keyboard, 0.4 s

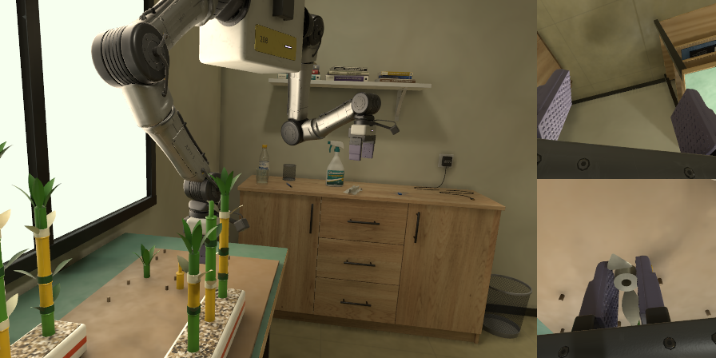R -141 351 840, 0 100 0, -19 0 -98, 20. L 322 133 1241, 0 100 0, -60 0 -80, 94. Base. Camera 441, 1 18 98, 100 -4 0

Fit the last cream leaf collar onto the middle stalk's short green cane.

R> a57 r56 s51 e7 x20
